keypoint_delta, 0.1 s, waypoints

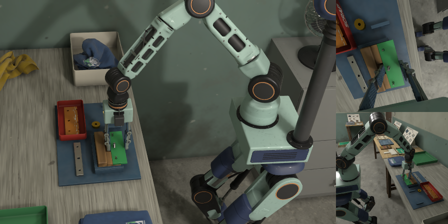R -76 1306 1348, 1 100 0, 98 -1 19, 49. Base. Camera 1365, 5 65 76, 100 -8 0

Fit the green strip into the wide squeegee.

R500501500508499502492499499 B500500500
